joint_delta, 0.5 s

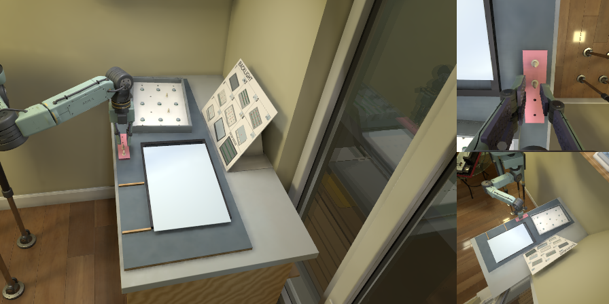R joints 71 103 -77 103 105 -100 120, 683 -150 68, 1 0 -100, -100 -7 -1, 21. Torso joints 617. Base. Camera 739 -1239 913, 24 74 -63, 97 -20 13

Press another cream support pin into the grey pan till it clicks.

R504495496501497499496500 B500500500
